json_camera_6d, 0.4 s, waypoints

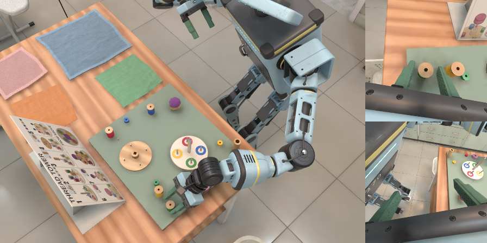R 81 -357 1289, 50 83 26, -55 54 -64, 110. L -40 285 1146, -62 61 49, -41 -79 46, 46. Base. Camera 1202, 0 -51 -86
{"right": {"position": [0.081, -0.357, 1.289], "rotation": [0.671, -0.178, -0.720, -0.548, 0.536, -0.643], "gripper": 0.110}, "left": {"position": [-0.040, 0.285, 1.146], "rotation": [-0.672, -0.081, -0.736, -0.412, -0.785, 0.462], "gripper": 0.046}, "base": [0.000, 0.000, 0.000]}

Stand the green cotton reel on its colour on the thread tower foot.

{"right": {"position": [0.081, -0.357, 1.289], "rotation": [0.671, -0.178, -0.720, -0.547, 0.536, -0.643], "gripper": 0.110}, "left": {"position": [-0.041, 0.292, 1.157], "rotation": [-0.672, -0.081, -0.736, -0.412, -0.785, 0.462], "gripper": 0.046}, "base": [0.000, 0.000, 0.000]}
